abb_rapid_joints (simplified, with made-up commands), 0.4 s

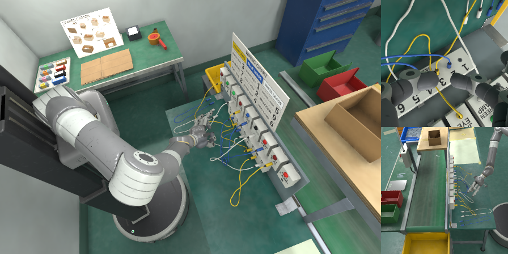R joints 72 82 34 122 -32 -37 -87, 555 -89 884, 75 30 -59, 13 81 57, 15, tips 0 -20 158, 30 91 178, 0 18 160, -30 91 178. Torso joints 958. Base. Camera 286 -576 1781, 17 53 -83, 87 -48 -13
MoveAbsJ [71.8,82.5,33.8,122.1,-32.2,-36.5,-86.8], v10, fine, tool0;
g_MoveTo 15.2;
Set_thumb [0.0,-20.3,157.9];
Set_index [30.3,90.7,177.9];
Set_middle [0.0,18.2,159.8];
Set_ring [-30.3,90.7,177.9];
Set_torso [957.8];
Set_base [0.0,0.0,0.0];

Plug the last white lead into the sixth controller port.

MoveAbsJ [84.1,96.5,41.7,113.8,-68.7,-19.3,-67.2], v150, fine, tool0;
g_MoveTo 15.3;
Set_thumb [0.0,-21.3,157.3];
Set_index [30.3,91.3,177.7];
Set_middle [0.0,18.8,159.9];
Set_ring [-30.3,90.5,177.9];
